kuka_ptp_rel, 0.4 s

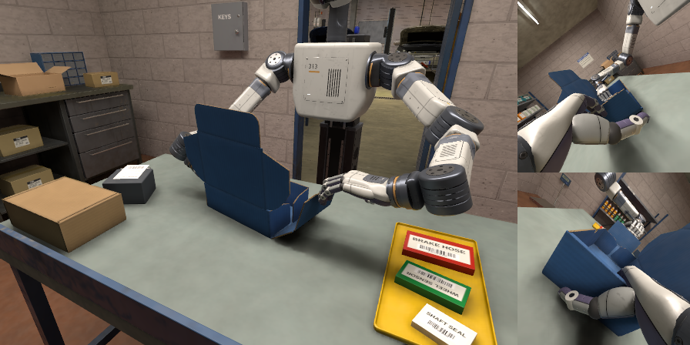R joints 40 25 -33 72 90 -76 -73, 576 -102 5, 4 30 -95, 1 95 30, 1, tips 86 17 101, 19 32 97, 6 34 96, -9 32 92, -23 41 97. L joints 63 38 -56 45 131 -95 -96, 596 249 108, -7 -51 -86, 12 85 -52, 48, tips 89 -19 99, 21 -80 126, 5 -83 126, -13 -77 121, -28 -81 109. Torso joints 660. Base. Camera 1185 427 450, -76 -52 -40, -56 83 -1

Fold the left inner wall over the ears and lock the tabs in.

R: GRIP(0.2)
L: PTP_REL {A1 -2.33, A2 1.06, A3 -0.23, A4 14.67, A5 0.81, A6 9.82, A7 7.85}
L: GRIP(44.8)
L: SET_middle({middle_x -1.5, middle_y 8.2, middle_z -1.2})
